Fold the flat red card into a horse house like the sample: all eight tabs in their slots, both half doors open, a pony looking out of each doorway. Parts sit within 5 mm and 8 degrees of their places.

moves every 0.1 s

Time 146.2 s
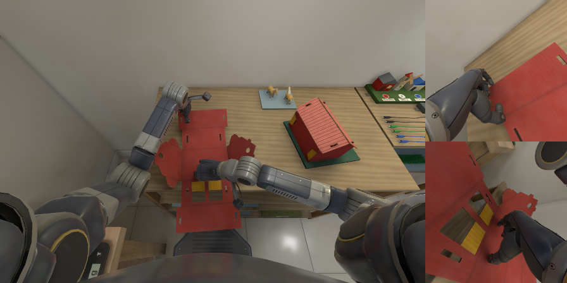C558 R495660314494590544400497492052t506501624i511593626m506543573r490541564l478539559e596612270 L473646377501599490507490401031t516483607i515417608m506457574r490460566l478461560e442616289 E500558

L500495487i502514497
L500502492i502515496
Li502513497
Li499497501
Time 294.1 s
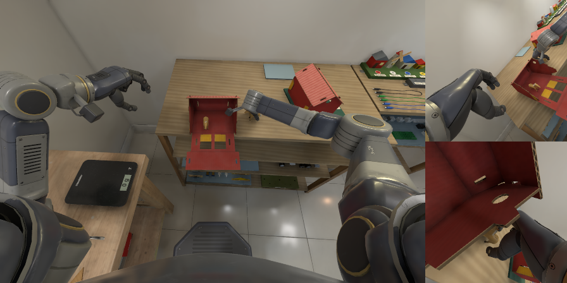C558 R553653386543590503492500600048t515515625i524578626m506578625r490540566l479539560e588583305 L448586341519593533454538420048t515484625i524422626m507421625r490460566l479461560e395605261 E500558

R501501499
hold
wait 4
R500498499
hold
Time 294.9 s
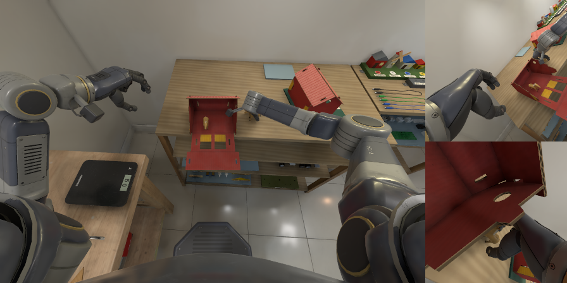C558 R553654386543590503492500600048t515515625i524578626m506578625r490540566l479539560e588583305 L448586341519593533453538420048t515484625i524422626m507421625r490460566l479461560e395605261 E500558

hold
hold
Rt500506500i500495500m500495500
hold
Rt500506500i500494500m500495500
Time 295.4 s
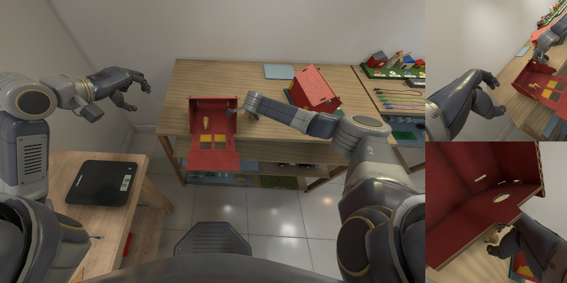C558 R553653386543590503492500600039t515520625i524573626m506574625r490540566l479539560e588583305 L448586341519593533453538420048t515484625i524422626m507421625r490460566l479461560e395605261 E500558

Rt500506500i500494500m500495500
Rt500505500i500494500m500495500
Rt500506499i500494500m500495500
Rt500506499i500494500m500495500
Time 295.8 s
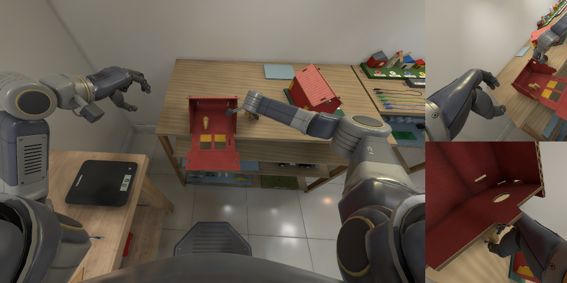C558 R553653386543590503492500600025t515527624i524566626m506568625r490540566l479539560e588583305 L448586341519593533453538420048t515484625i524422626m507421625r490460566l479461560e395605261 E500558

Rt500505500i500494500m500495500
Ri500494500m500495500
Rt500499500i499499500m500495500
Rt500503499i499497499m500499499
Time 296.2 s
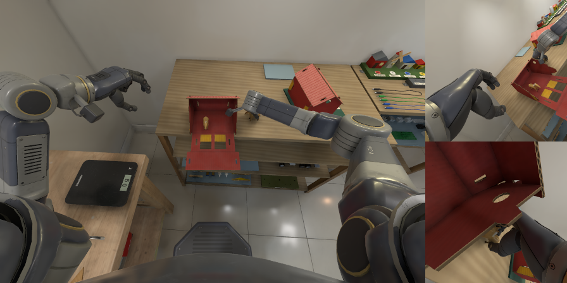C558 R553653386543590503492500600021t515527625i524562626m506563626r490540566l479539560e588583305 L448586341519593533453538420048t515484625i524422626m507421625r490460566l479461560e395605261 E500558

Rt501509498i499496499m500499499r500500499l500500499
Rt501514496i499494498m500497498r500500497l501500497
Rt501514496m500495498
Ri499492498r500500497l501500497
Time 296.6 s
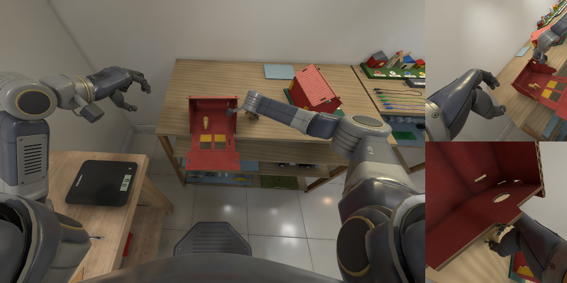C558 R553653386543590503492500600018t515530624i524562626m506563625r490540563l479539557e588583305 L448586341519593533453538420048t515484625i524422626m507421625r490460566l479461560e395605261 E500558

Rr500500497
Rr500500497l500500498
Rt502512497r500500497l500500498
hold
Rr500501497l500501498
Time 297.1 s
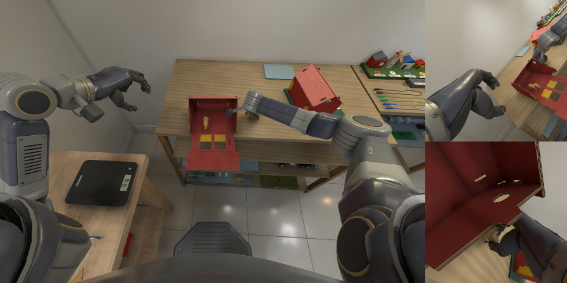C558 R553653386543590503492500600018t515530624i524562626m506563625r491540558l479540553e588583305 L448586341519593533453538420048t515484625i524422626m507421625r490460566l479461560e395605261 E500558

hold
hold
R500491499r499501499l500501499
R499481499
R497469498
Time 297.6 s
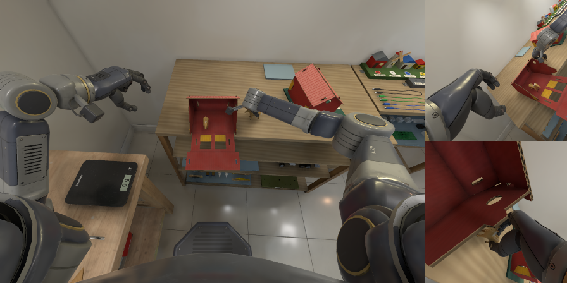C558 R553649386543590503492500600018t515529624i524562626m506563625r490541557l478541552e589582305 L448586341519593533453538420048t515484625i524422626m507421625r490460566l479461560e395605261 E500558

R495459498500499500500r500501499l500501499e506481504
R492454497500497500500e507477504
R490453495500493500500e507477503
R486453493500488500500e510477500
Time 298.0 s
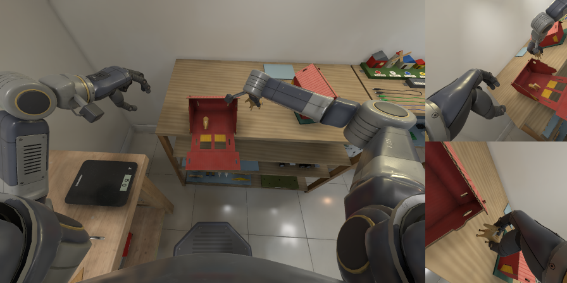C558 R549630385542590506486500599018t515529624i524562626m506563625r490542556l478542551e592573306 L448586341519593533453538420048t515484625i524422626m507421625r490460566l479461560e395605261 E500558

R484454492500484500500e511478498
R483461490499482500500e510481497
R484470490499481500500
R483479491500481500500
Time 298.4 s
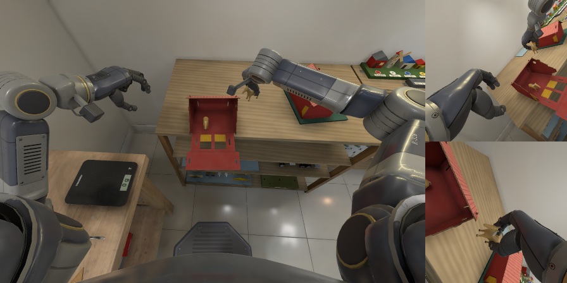C558 R541613382539590517461500592018t515529624i524562626m506563625r490542556l478542551e597564305 L448586341519593533453538420048t515484625i524422626m507421625r490460566l479461560e395605261 E500558

R483486491500481500500
R483491491500481501500
R484494491500482501500e504497497
R484497491500482500500e504498497
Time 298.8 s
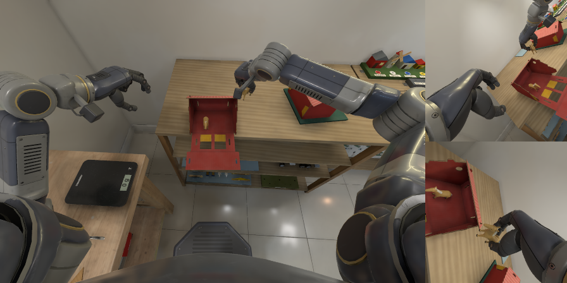C558 R533609379533590527436500577018t515529624i524562626m506563625r490542556l478542551e600563303 L448586341519593533453538420048t515484625i524422626m507421625r490460566l479461560e395605261 E500558

R484499491500481500500e502501498
R484500491500481501500e502502498
R484501491500482501500
R484504491500482500500
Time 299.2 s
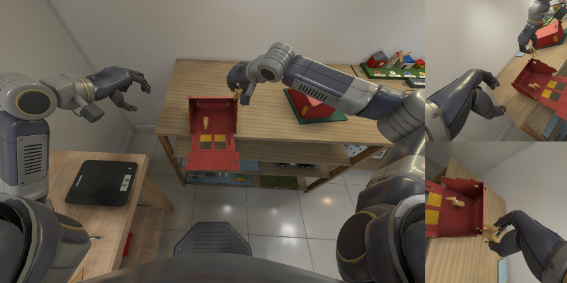C558 R526609376524590536417500555018t515529624i524562626m506563625r490542556l478542551e602563302 L448586341519593533454538420048t515484625i524422626m507421625r490460566l479461560e395605261 E500558

R484507491500481500500
R484512491500481500500
R484519491500481500500
R484530492500482500500
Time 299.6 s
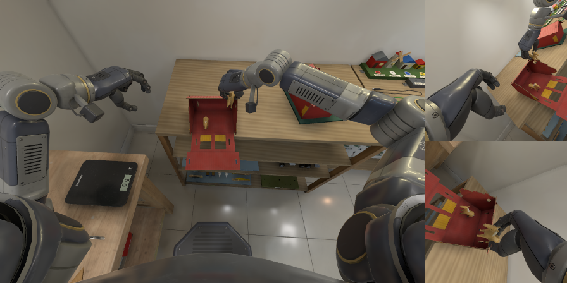C558 R518615372513590541404500529018t515529624i524562626m506563625r490542556l478542551e601568302 L448586342519593533453538420048t515484625i524422626m507421625r490460566l479461560e395605261 E500558

R485539492500483500500e491523501
R487544493500484500500e490525500
R489545494500486500500e488527499
R492540498500490500500e487525499
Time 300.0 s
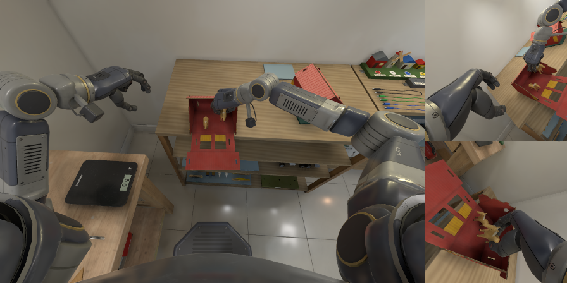C558 R511634370503591542400500506018t515529624i524562626m506563625r490542556l478542551e597579302 L448586341519593533454538420048t515484625i524422626m507421625r490460566l479461560e395605261 E500558

R496532502500494500500e488520500
R498518502e492512500
R500505500501499500500e497504500
hold
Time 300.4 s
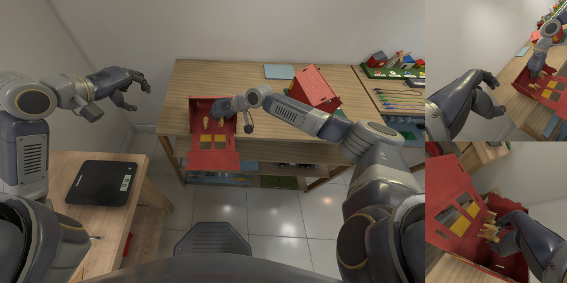C558 R510643371500591543400500500018t515529624i524562626m506563625r490542556l478542551e593585301 L448586341519593533453538420048t515484625i524422626m507421625r490460566l479461560e395605261 E500558

R501499499500500500500
Rt503512497i499492497r500501500
R500500500
R500507503500502500500
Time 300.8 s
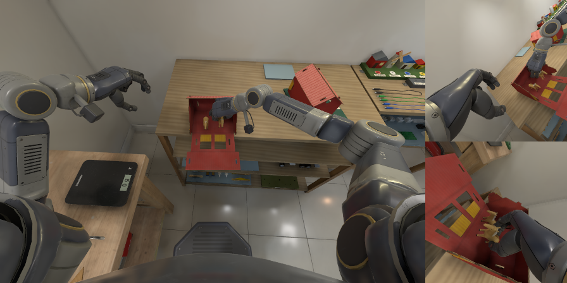C558 R510643371500591542400500500018t516529624i524562626m506563625r490543556l478542551e593585301 L448586341519593533453538420048t515484625i524422626m507421625r490460566l479461560e395605261 E500558

R499514507500504500500
R499516509500504500500
R500514508500503500500
R500511506
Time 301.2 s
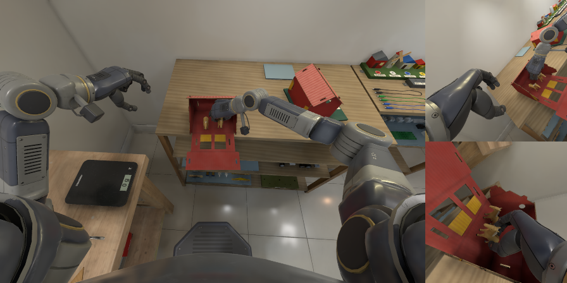C558 R510649375503591542400501505018t516529624i524562626m506563625r490543556l478542551e589588302 L448586341519593533454538420048t515484625i524422626m507421625r490460566l479461560e395605261 E500558

R500509503
R500505501
R501503500
hold
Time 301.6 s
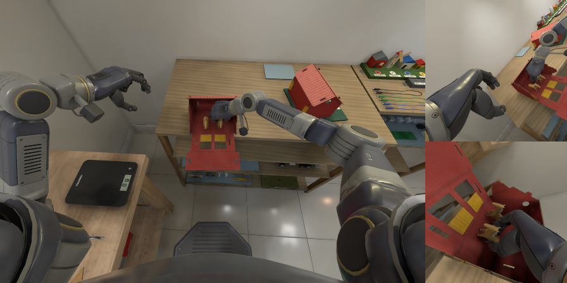C558 R509652376503591542400500505018t516529624i524562626m506563625r490543556l478542551e588589302 L448586341519593533453538420048t515484625i524422626m507421625r490460566l479461560e395605261 E500558

hold
R501499498
R501498498
hold
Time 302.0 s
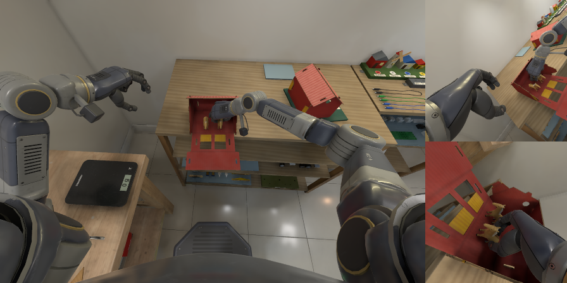C558 R510652376503591542400500505018t516529624i524562626m506563625r490543556l478542551e588589302 L448586341519593533453538420048t515484625i524422626m507421625r490460566l479461560e395605261 E500558

R500499498
R500500498
hold
R501500499
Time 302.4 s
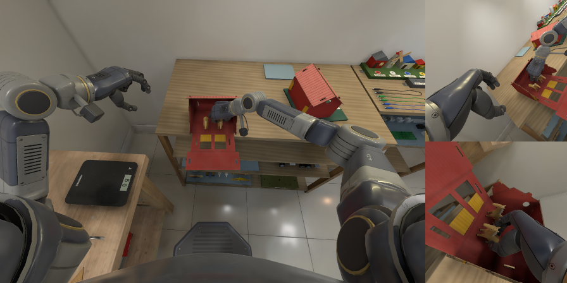C558 R509652376503591542400500505018t516529624i524562626m506563625r490543556l478542551e588589302 L448586341519593533454538420048t515484625i524422626m507421625r490460566l479461560e395605261 E500558

hold
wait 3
Rt500506499i499496499m500498500
Rt501500500i500499500m500499500
Rt500499500i500502500m500502500
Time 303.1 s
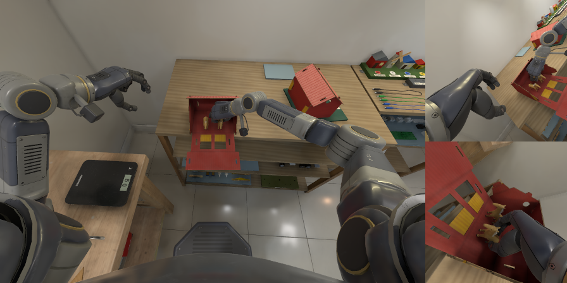C558 R510652376503591542400500505020t515528625i524562626m507563625r490543556l478542551e588589302 L448586342519593533454538420048t515484625i524422626m507421625r490460566l479461560e395605261 E500558

Rt500498500i500503500m500503500
Rt500497500i500504500m500504500
Rt500493500i500509500m500508500r500499502l500499501
Rt500492500i500511500m500509500r500497503l501498505
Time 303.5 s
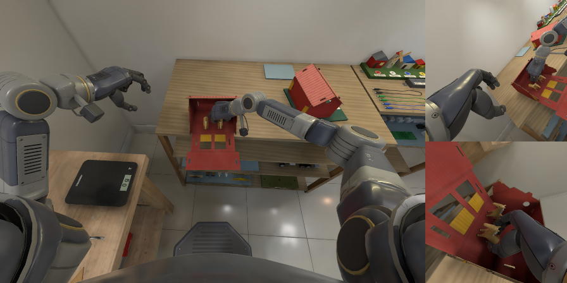C558 R510653376503591542400501505029t515524625i525568626m507568625r490543556l478542551e588589302 L448586341519593533454538420048t515484625i524422626m507421625r490460566l479461560e395605261 E500558

Ri499508500r500499505l500499503
Rr500499503l501498505
Rr500500502
Rr500500502l501499504
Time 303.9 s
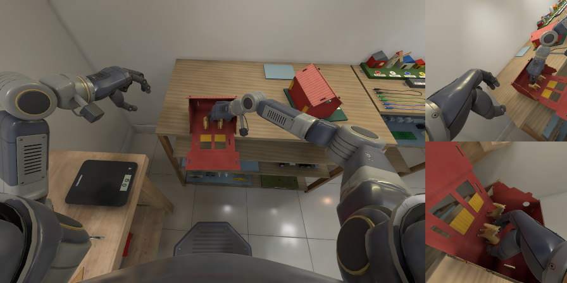C558 R510653376503591542400500505042t515518625i524575626m507575625r490541561l479539557e588590302 L448586341519593533453538420048t515484625i524422626m507421625r490460566l479461560e395605261 E500558

Rr500500502l500500502
Rr500500502l500500502
Rr500500502
Rr500500502
Rr500500502
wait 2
R500496497
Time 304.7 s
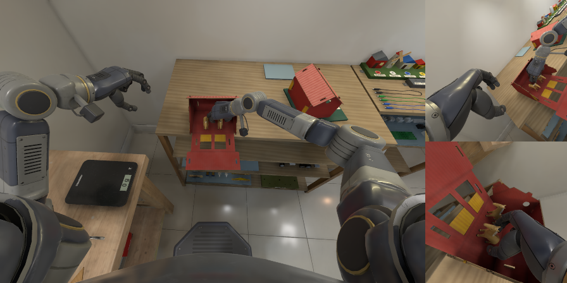C558 R510653376503591542400500505042t515518625i524575626m507575625r490541566l479539560e588590302 L448586341519593533453538420048t515484625i524422626m507421625r490460566l479461560e395605261 E500558

R500491495e505493501
R500484491e508489501
R500476488e511487500
R500472486e512486499
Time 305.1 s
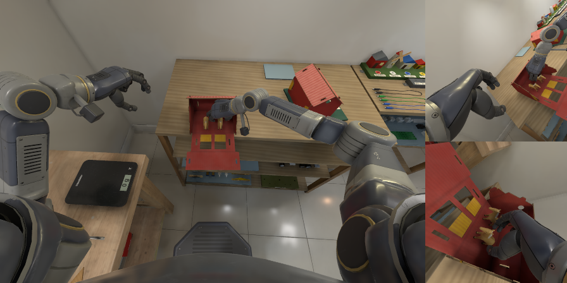C558 R509646372503591542400500505042t515518625i524575626m507575625r490541566l479539560e592585302 L448586341519593533453538420048t515484625i524422626m507421625r490460566l479461560e395605261 E500558

R499470485e511486499
R500477488e508488500
R500489494
hold
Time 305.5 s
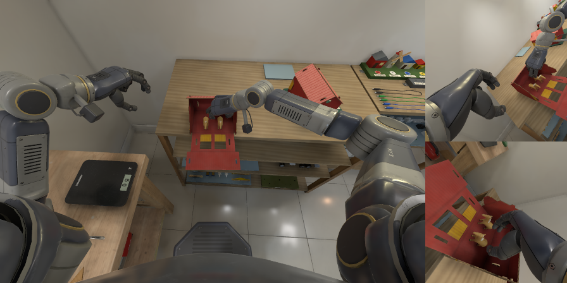C558 R509637368503591542400501505042t515518625i524575626m507575625r490541566l479539560e596580302 L448586342519593533454538420048t515484625i524422626m507421625r490460566l479461560e395605261 E500558

hold
hold
R502510504501499500500
R503520508501498500500
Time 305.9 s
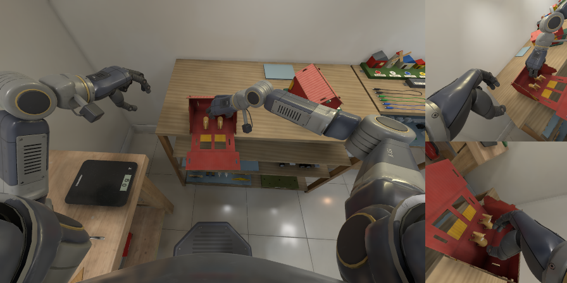C558 R509638369503590543400501505042t515518625i524575626m507575625r490541566l479539560e595581302 L448586342519593533453538420048t515484625i524422626m507421625r490460566l479461560e395605261 E500558

R503523510500498501500
R502521510500498500500
R501518508
R501516506
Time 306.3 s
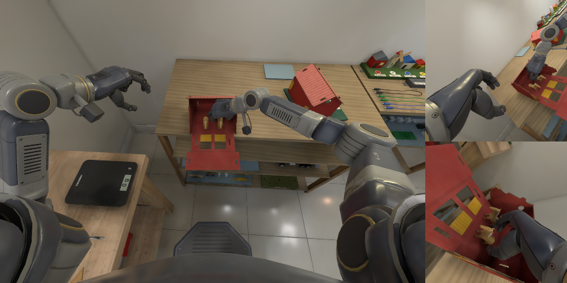C558 R510648374501590543400501502042t515518625i524575626m507575625r490541566l479539560e591587302 L448586341519593533453538420048t515484625i524422626m507421625r490460566l479461560e395605261 E500558

R500513505
R500509504
Re497500502
R501501499
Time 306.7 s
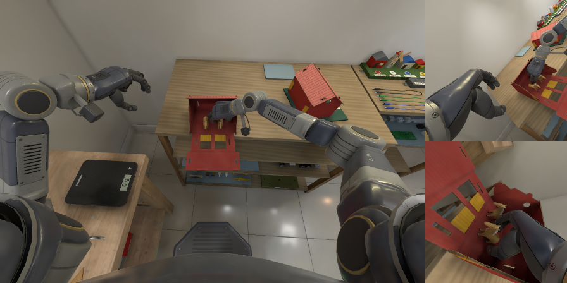C558 R510652376501590543400501502042t515518625i524575626m507575625r490541566l479539560e588589302 L448586341519593533454538420048t515484625i524422626m507421625r490460566l479461560e395605261 E500558

hold
hold
R500499499t500505500i500494500m500496500
Rt500506500m500495500
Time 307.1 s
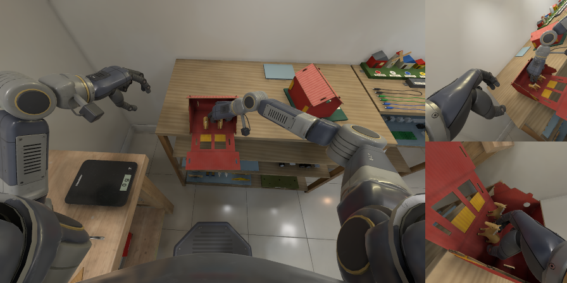C558 R510652376501590543400501502037t515521625i524572626m507573625r490541566l479539560e588589302 L448586341519593533454538420048t515484625i524422626m507421625r490460566l479461560e395605261 E500558

Rt500506500i500493500m500495500
Rt500505500i500493500m500495500
Rt500505500i500493500m500495500
Rt500505499i500493499m500495500
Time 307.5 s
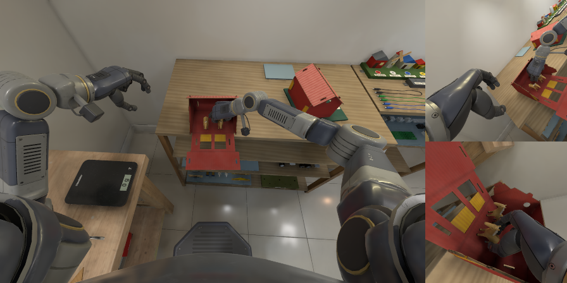C558 R510652376501590543400501502023t515527625i524564626m507566625r490541566l479539560e588589302 L448586341519593533453538420048t515484625i524422626m507421625r490460566l479461560e395605261 E500558

Rt500506499i500493499m500495500
Rt499500500i500498500m500495500
Rt500501500m500499500
Rt501506499i499497499m500499499l500500499
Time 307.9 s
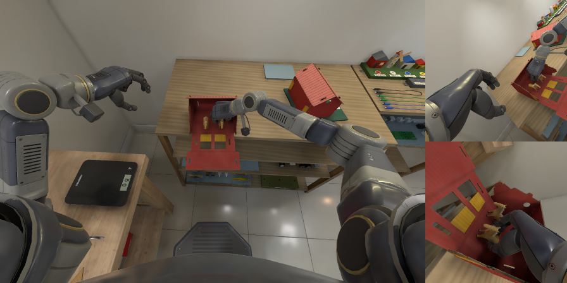C558 R510652376501590543400501502021t515526625i524562626m507563626r490541566l479539560e588589302 L448586341519593533453538420048t515484625i524422626m507421625r490460566l479461560e395605261 E500558

Rt501512497i499495498m500498498r500500497l501500497
Rt501513496i499494498m499495498
Rr500500497l501501497
Rt501512497i499492498m500494498r500500497l501500497
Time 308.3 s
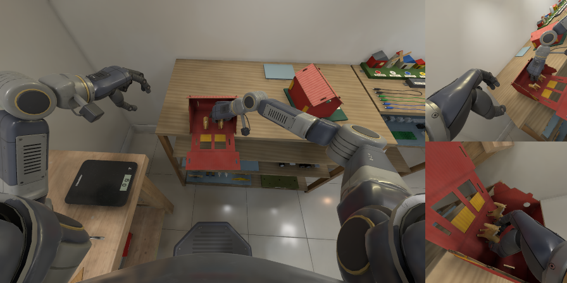C558 R510652376501590543400501502019t515529624i524562626m506563625r490541562l479540556e588589302 L448586341519593533453538420048t515484625i524422626m507421625r490460566l479461560e395605261 E500558

Rl500500498
Rr500500497l500500498
hold
Rt502513497r499501497l500501498
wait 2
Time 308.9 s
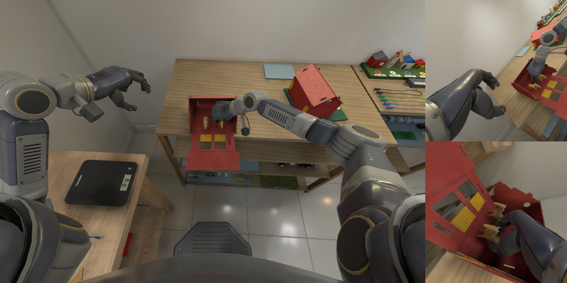C558 R510652376501590543400501502019t515528624i524561626m507563625r490541558l479540553e588589302 L448586341519593533453538420048t515484625i524422626m507421625r490460566l479461560e395605261 E500558

R500498498500501500500r500501498l500501499
R499497498
R499498498500502501500
R498499497500504501500
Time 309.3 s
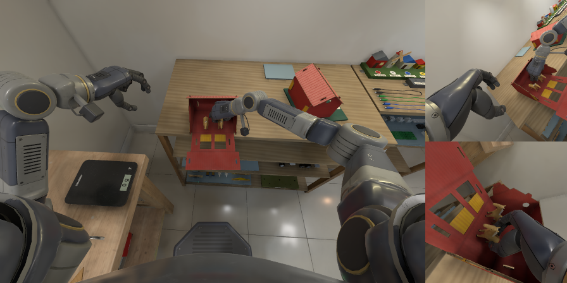C558 R509652376502591542400500504019t515528624i524561626m507563625r490542556l478541552e589589302 L448586341519593533454538420048t515484625i524422626m507421625r490460566l479461560e395605261 E500558

R499500497
R500501498
R501501499
hold
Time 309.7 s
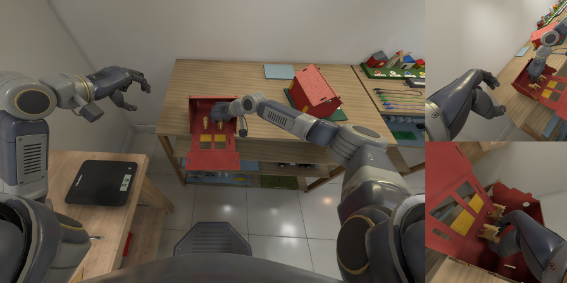C558 R509652375503591542400500507019t515528624i524561626m507563625r490542556l478541551e589589302 L448586341519593533454538420048t515484625i524422626m507421625r490460566l479461560e395605261 E500558

hold
hold
Rt501506499i499496499m500498499
Rt501500500i500499500m500499500
Rt500499500i500502500m500502500
